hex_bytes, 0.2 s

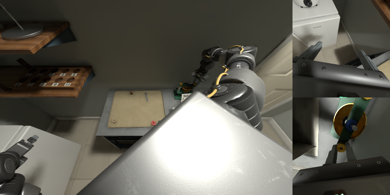R 444 635 619, 0 100 0, -54 0 84, 25. L -546 473 68, -61 69 38, 54 0 84, 110. Base. Head -41 54. Camera 810, 0 81 59, 100 0 0

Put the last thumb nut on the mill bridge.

8018027E3800800800DE7800800800800800800000800800800800800
